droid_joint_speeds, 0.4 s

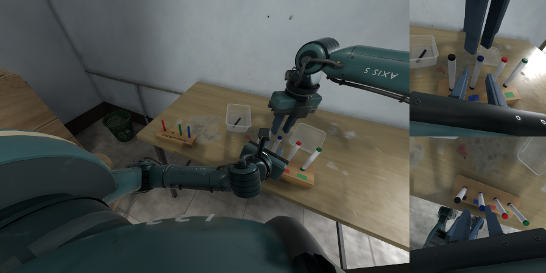R joints 103 12 -101 75 -76 85 -152, 511 -19 177, 0 0 -100, 56 -83 0, 28. L joints 33 18 -66 121 -20 -77 58, 473 -19 128, 91 -24 -34, -26 -97 -1, 32. Torso joints 286. Base. Camera 101 36 495, 62 31 -72, 45 -89 0

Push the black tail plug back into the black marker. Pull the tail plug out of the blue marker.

[0.00, 0.06, 0.00, 0.05, -0.01, 0.00, -0.01, 0.75, 0.00, 0.00, 0.00, 0.00, 0.00, 0.00, 0.00, 0.71, 0.000, 0.000, 0.000, 0.000]
